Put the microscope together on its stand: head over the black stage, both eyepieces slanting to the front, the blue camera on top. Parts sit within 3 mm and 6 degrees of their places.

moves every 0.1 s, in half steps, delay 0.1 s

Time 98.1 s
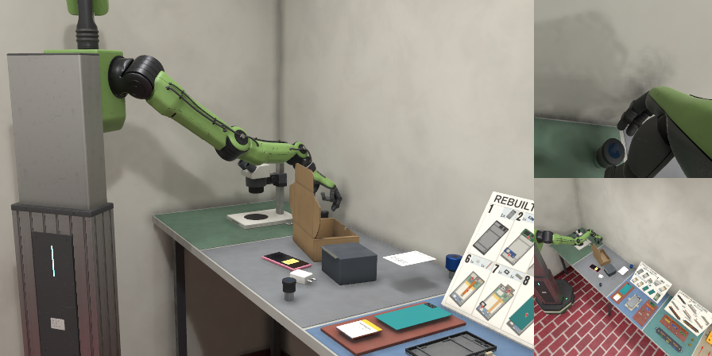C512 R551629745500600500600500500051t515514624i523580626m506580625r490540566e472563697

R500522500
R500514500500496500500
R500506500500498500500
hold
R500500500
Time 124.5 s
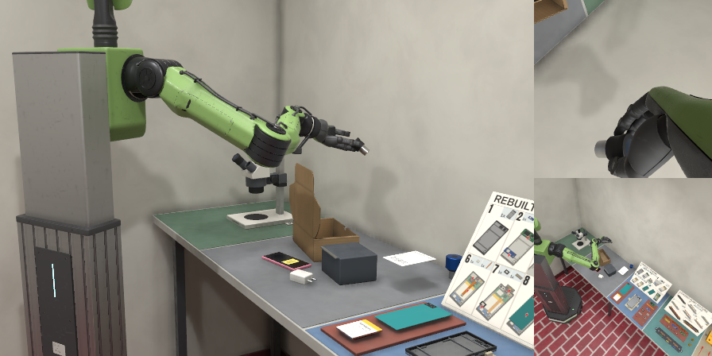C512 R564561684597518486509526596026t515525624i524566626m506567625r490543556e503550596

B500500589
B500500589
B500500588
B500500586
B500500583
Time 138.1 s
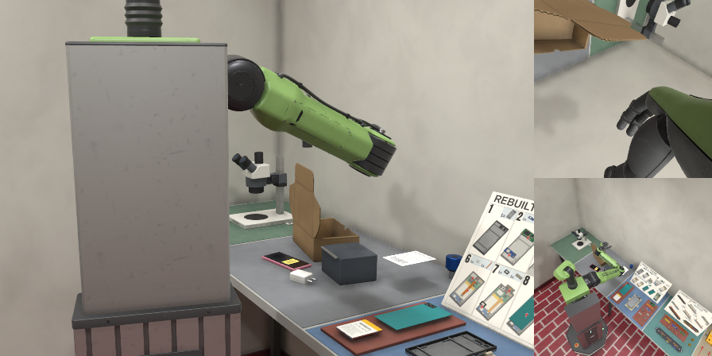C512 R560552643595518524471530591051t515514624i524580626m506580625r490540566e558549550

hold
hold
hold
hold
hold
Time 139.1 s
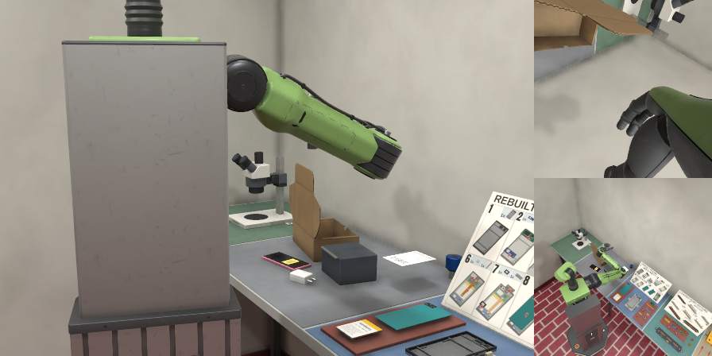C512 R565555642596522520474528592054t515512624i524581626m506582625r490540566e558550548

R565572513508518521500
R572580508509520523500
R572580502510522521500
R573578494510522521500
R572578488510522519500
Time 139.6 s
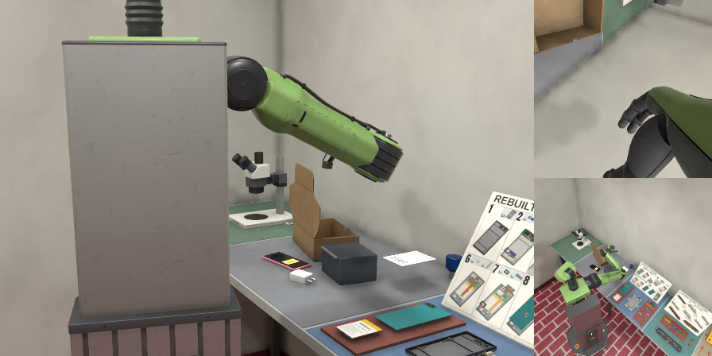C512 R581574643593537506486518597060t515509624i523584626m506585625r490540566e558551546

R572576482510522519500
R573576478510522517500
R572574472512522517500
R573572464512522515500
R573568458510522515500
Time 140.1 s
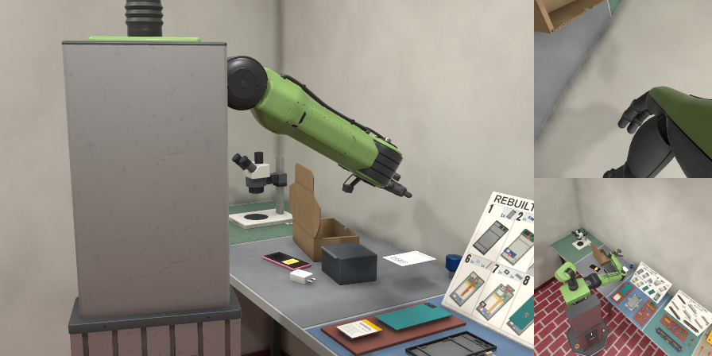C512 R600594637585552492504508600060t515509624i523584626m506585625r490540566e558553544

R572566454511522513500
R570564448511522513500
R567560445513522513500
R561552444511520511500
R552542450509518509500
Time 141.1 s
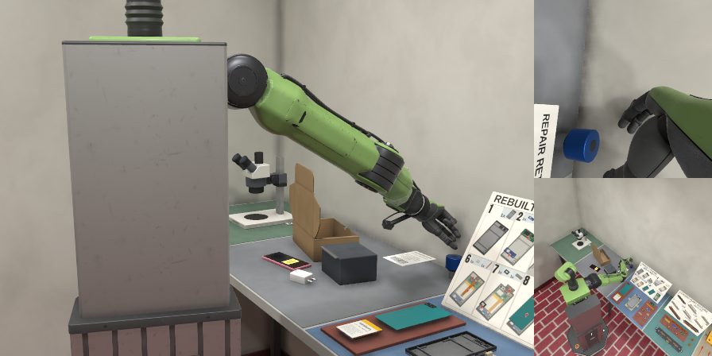C512 R625618615571567478533496594060t515509624i523584626m506585625r490540566e558555541

R498498500
hold
R498504498500498500500
R498512498500494502500
R498526498500494504500
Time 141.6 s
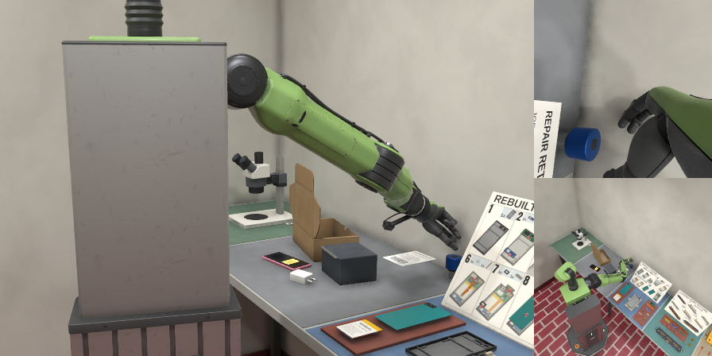C512 R625619615571567479531497595060t515509624i523584626m506585625r490540566e558555540

R500538500499494506500
R500542500497494506500
R500538500498492504500
R500530498498494504500
R500524498500496502500
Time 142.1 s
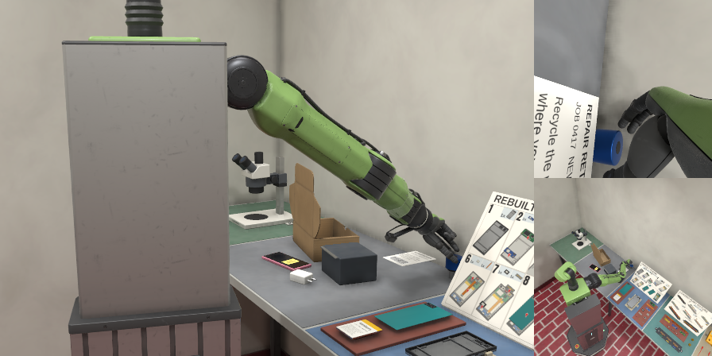C512 R625629615569570482526499597060t515509624i523584626m506585625r490540566e553560543

R500518500500496502500
R500512500
R498506500
hold
hold
R500500500
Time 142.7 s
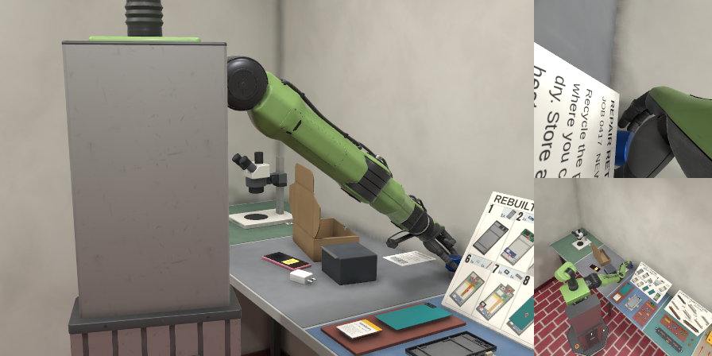C512 R625631614569571483524500597060t515509624i523584626m506585625r490540566e552561545

hold
hold
Rt500505500i500497500m500496500
Rt500506500i500496500m500495500
hold
Rt500504500i500496500m500495500
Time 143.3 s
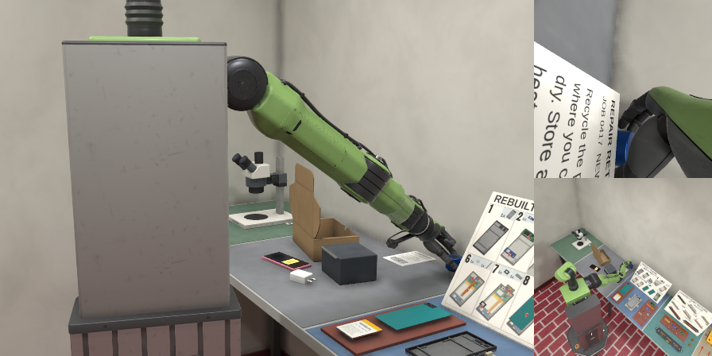C512 R625632615569571483524500597052t515513624i523581626m506581625r490540566e552561545

Rt500504500i500495500m500495500
Ri500495500m500495500
Rt499504500i500494500m500495500
Rt499504500i501494500m500495500
Rt500504500i500493500m500495500
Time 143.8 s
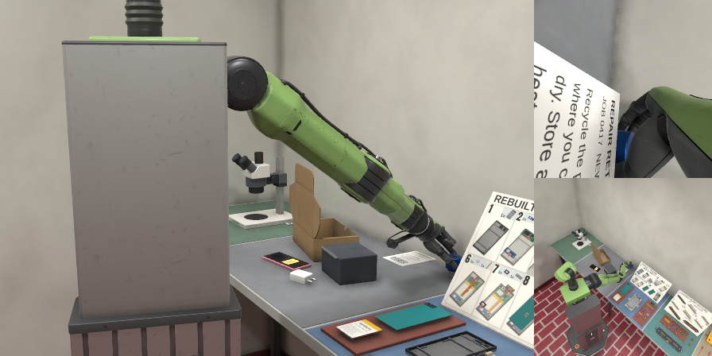C512 R625632615569571483524500597041t515518625i523574626m506574625r490540566e552561545

Ri500497499m500499499
Rt501513497i499494498m500496498r500501498
Rt502522495i499490497m500492497r500500497
R500498500t502524494i499488497m500490497
R500490500i499487497m500489497r500500497
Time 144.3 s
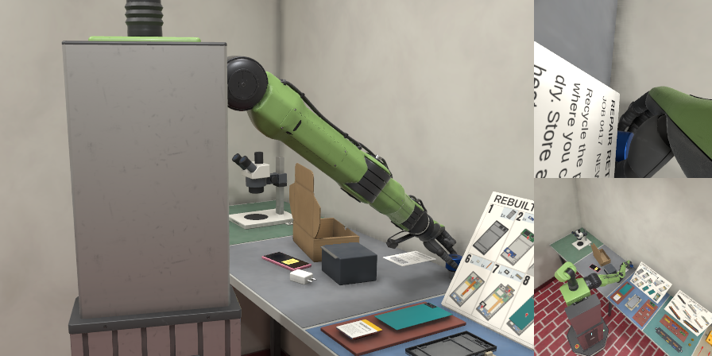C512 R625632615569571483524500597037t515520624i524573625m506573625r490540564e552561545

R500480500500504498500r500500497
R500464500502506496500t502523494
R496450504503508494500r500500497
R486438515503508492500
R473436527503506494500
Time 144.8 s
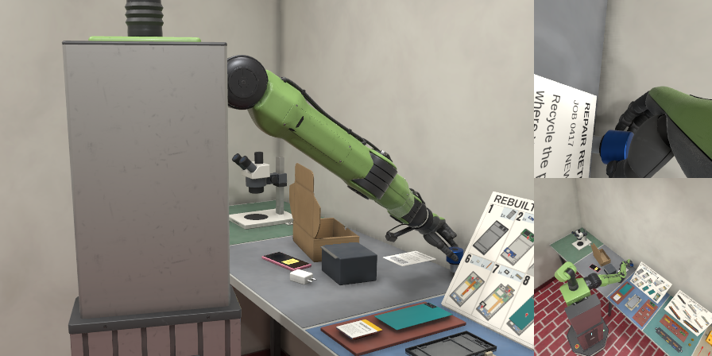C512 R625623615570569481529498596037t515520624i524572625m506572625r490540559e556557541

R457438545503504494500i498487497r500501498
R445444558
R437446563
R435444561500498500500r500501499
R435438557
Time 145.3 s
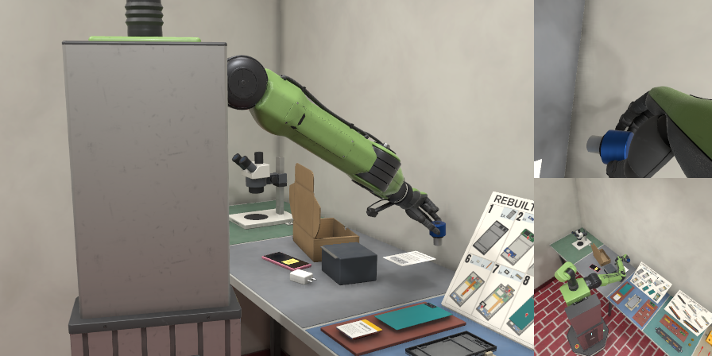C512 R612608628571567480531496595037t515520624i524573625m506572625r490541557e556556545

R436434553
R434430549498498502500r500501499
R435428543
R437424539
R438422533500496502500
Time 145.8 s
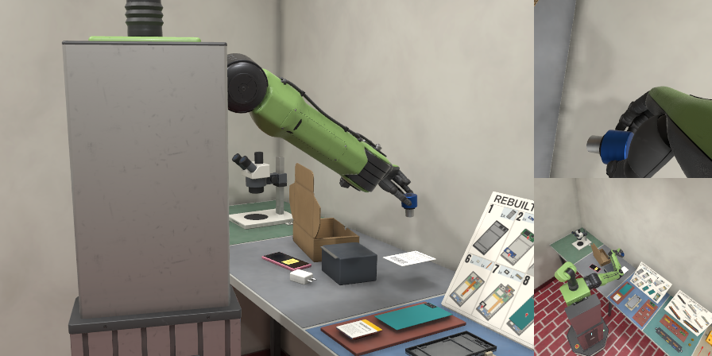C512 R596591641571567480529497596037t515520624i524573625m506572625r490543556e551556554

R437420527
R439418521500496502500
R446424516
R452432511498496502500
R463446504
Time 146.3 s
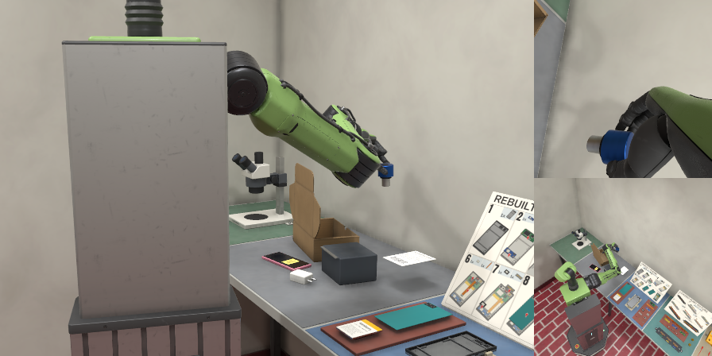C512 R580569647571569483526498597037t515520624i524573625m506572625r490543556e548555562

R474460501
R486478500
R496492500500500500500
hold
hold
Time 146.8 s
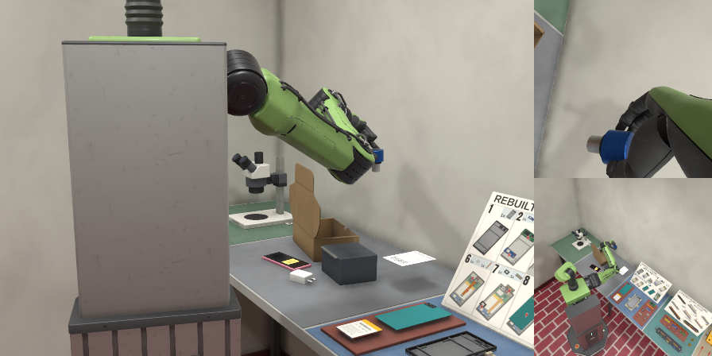C512 R576564647571569483525498597037t515520624i524573625m506572625r490543556e547555564

hold
B506500503
B515500509
R498500504 B527500515
B538501521
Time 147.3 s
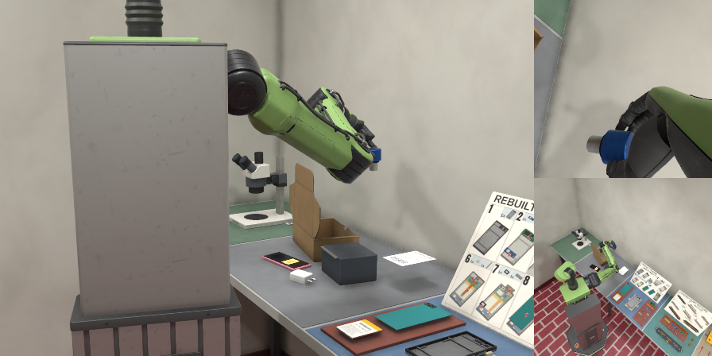C512 R573564654571569485523498597037t515520624i524573625m506572625r490543556e544555571

R495502508 B548501527
B556502531
B562502534
B567502536
B570502536
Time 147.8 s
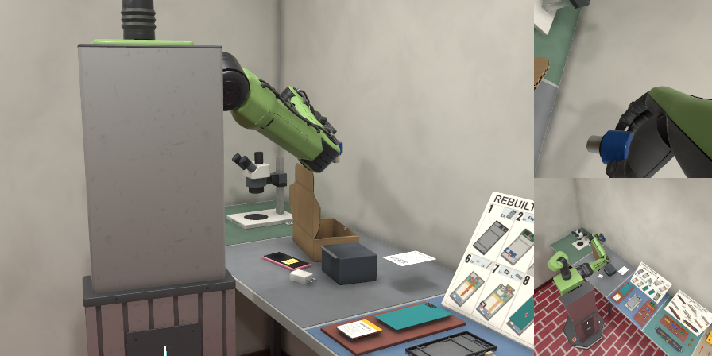C512 R546564696572569492512498599037t515520624i524573625m506572625r490543556e527555609

B571503538
B569503537
R496498500 B566502534
B562502530
B555502529
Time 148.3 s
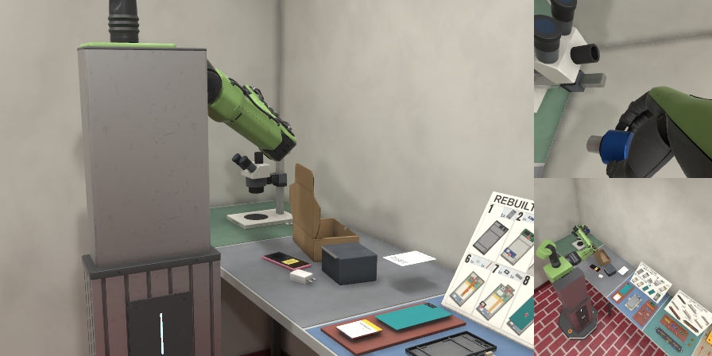C512 R509564740572569502499498600037t515520624i524573625m506572625r490543556e502555652

B546501525
R500496496 B536501518
R505496494 B525501513
R505496492 B514500507
hold
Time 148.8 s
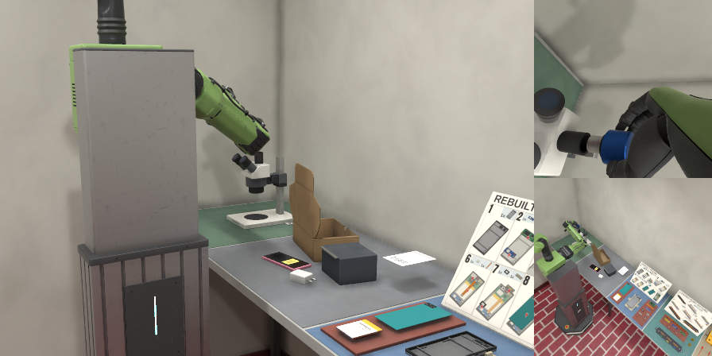C512 R489564760572569506493499600037t516520624i524573625m506572625r490543556e488555671

hold
hold
hold
hold
hold
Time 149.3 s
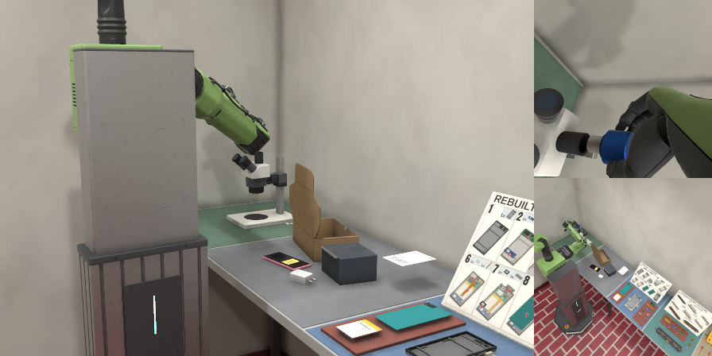C512 R490564760572569506493498600037t516520624i524573625m506572625r490543556e488555671

hold
hold
R502500498498504502500
R504500498498506504500
R504500498498506504500
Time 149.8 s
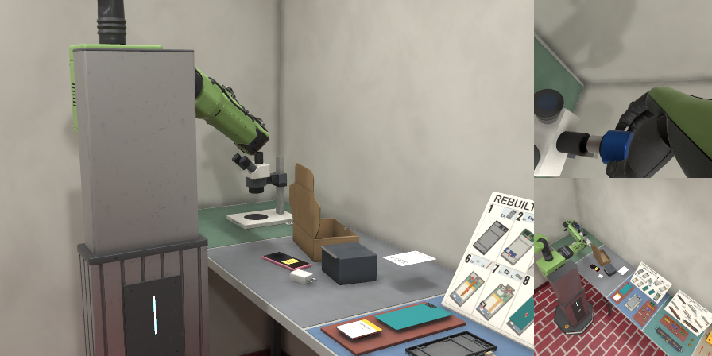C512 R490564759571570503496499600037t515520624i524573625m506572625r490543556e488554672

R504500498498506504500
hold
hold
Rt503523494
hold
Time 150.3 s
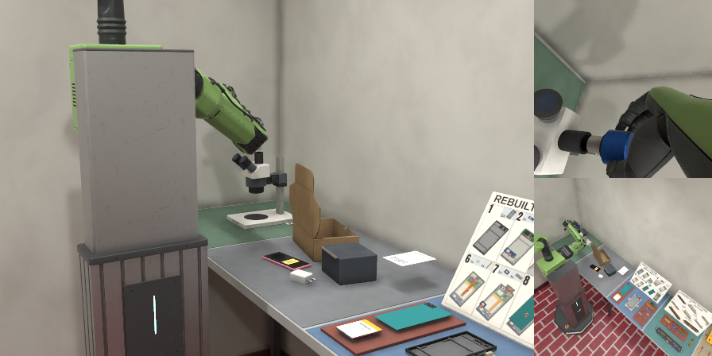C512 R491565759571571501498500600037t516520624i524573625m506572625r490543556e487554673

hold
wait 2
R502498498
hold
R500498500500500500500
hold
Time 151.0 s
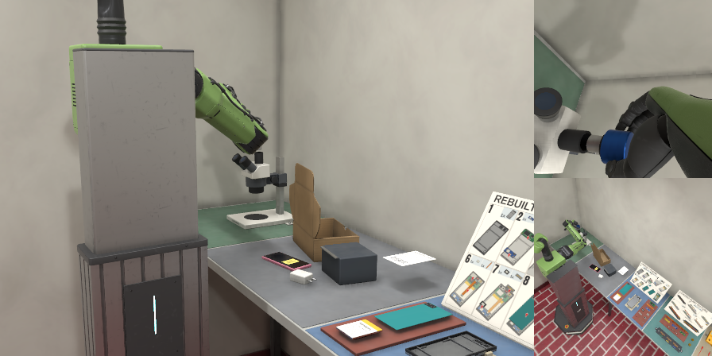C512 R491564759571571501498500600037t517520624i524573625m506572625r490543556e487554672

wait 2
R500502500
R498506500498498500500
R498510500
R498510500
R500510500
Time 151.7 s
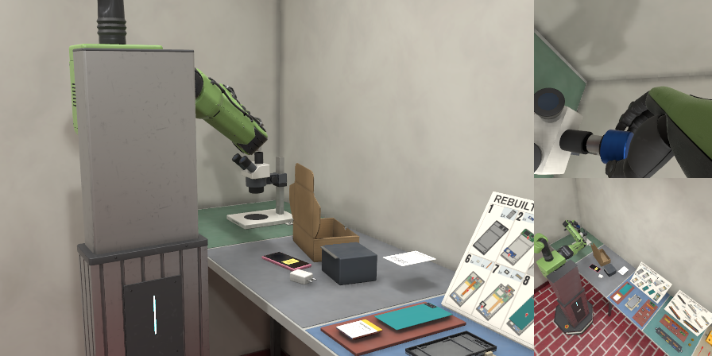C512 R491566759571571501497501600037t517520624i524573625m506572625r490543556e487555672

R500510500500498500500t501523494
R500510500
R500510498
R500510498
R498510500
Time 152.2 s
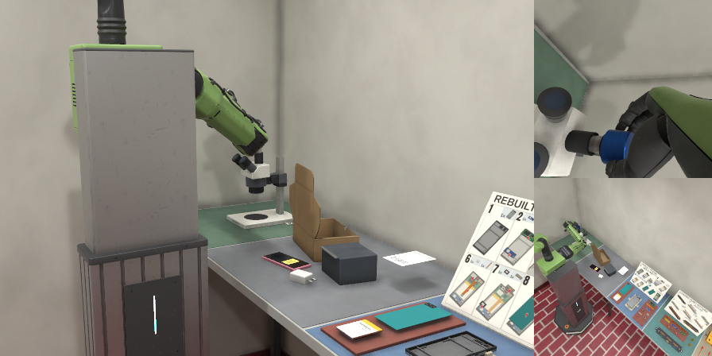C512 R491569759571571501497501600037t516520624i524573625m506572625r490543556e487556671

R498510500500498500500
R498510500
R500510500
R500510500
R498508500
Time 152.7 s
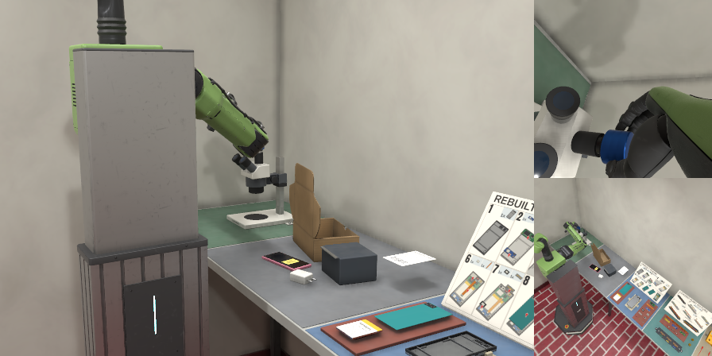C512 R491572760571571502496501600037t516520624i524573625m506572625r490543556e487557670

R498506500500498500500
R500506498
R500504498
hold
hold
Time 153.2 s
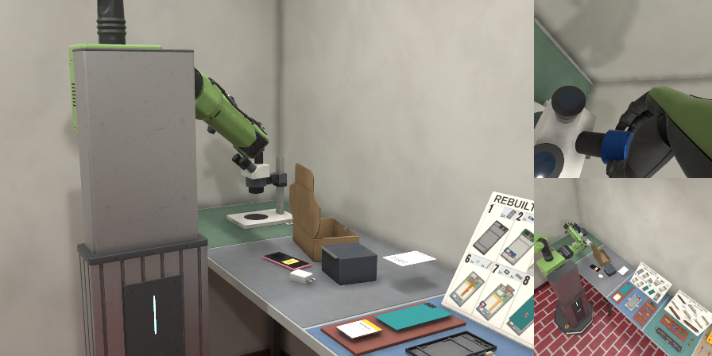C512 R491573760571570503495501600040t516519624i525574625m506573625r490543556e488557670

Rt500512498i499493499m500495499
Rt501500500i501500500m500499500
Rt500498500i500502500m500501500
Rt500497500i500503500m500503500
Rt500497500i500504500m500504500
Rt500493500i500507500m500508500r500499502
Rt500492500i500508500m500509500r500499505
Rr500499505
Rr500499505
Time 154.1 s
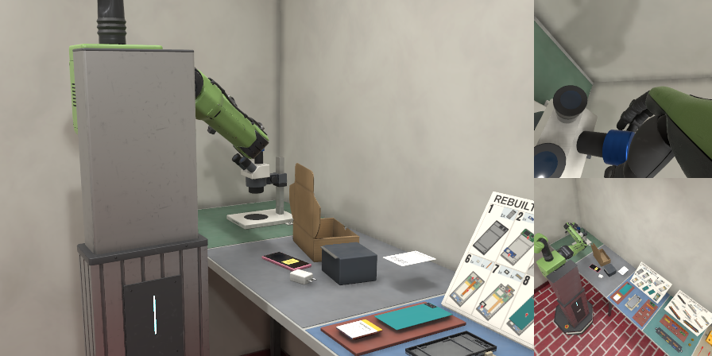C512 R491574759571570503495501600056t515511624i524582625m506582625r490542559e488557670

Rr500499505
Rr500499505
hold
R500494500500500500500
R500484500
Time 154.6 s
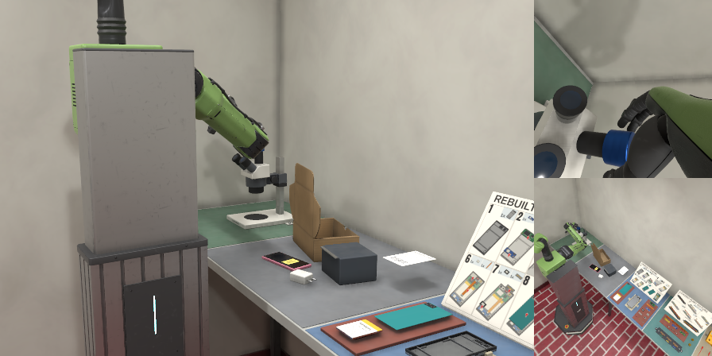C512 R491573759571570502495501600060t515509624i524584625m506584625r490540566e488557670

R498470500500502500500
R498458500500504500500
R498450498
R498446498
R498440498500502500500
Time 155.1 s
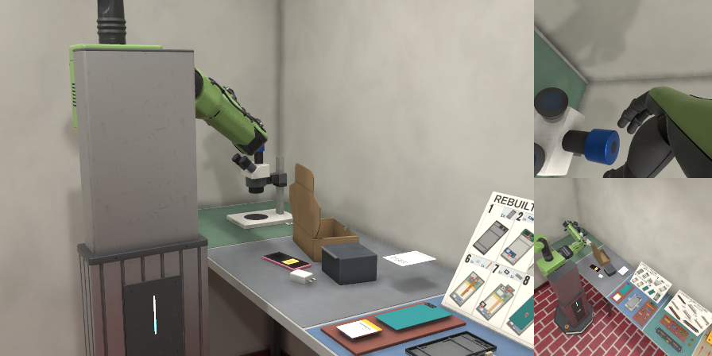C512 R491563759571570501497501600060t515509624i524584625m506584625r490540566e486554673

R500436498
R500434498
R498436498
R498442498
R500452498500498500500
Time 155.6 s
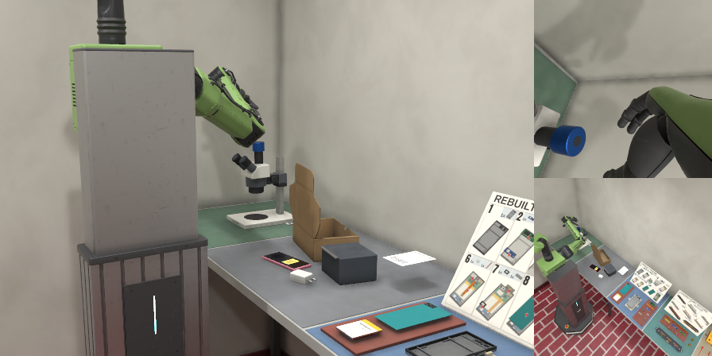C512 R490548759571571501498501600060t515509624i524584625m506584625r490540566e484548678

R500466498
hold
hold
hold
hold
